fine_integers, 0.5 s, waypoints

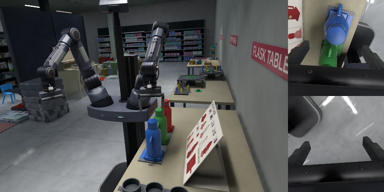R 405 -248 307, 0 0 -100, 82 -57 0, 110. L 287 311 307, -1 1 -100, 17 -99 -1, 110. Base. Camera 1211 600 690, -90 -32 -30, -32 95 -6
40461,-24751,30706,27843,14547,7,11000,28670,31097,30731,-31225,-2669,170,11000,0,0,0

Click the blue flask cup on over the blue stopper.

done
